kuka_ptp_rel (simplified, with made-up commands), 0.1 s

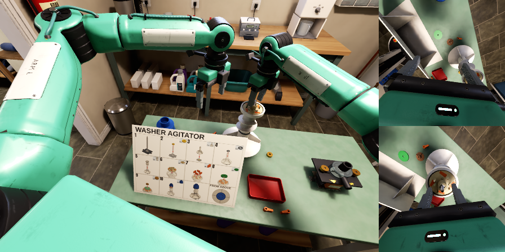R joints 86 8 -77 62 -100 99 -8, 712 -8 295, 0 0 -100, 87 -49 0, 50. L joints 107 34 -101 97 104 -87 128, 601 148 342, -1 0 -100, 92 -39 -1, 110. Torso joints 651. Base. Camera 131 33 702, 63 27 -73, 39 -92 0

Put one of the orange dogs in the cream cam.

R: PTP_REL {A1 -0.85, A2 2.84, A3 0.35, A4 5.63, A5 0.35, A6 0.54, A7 5.60}
L: GRIP(110.0)
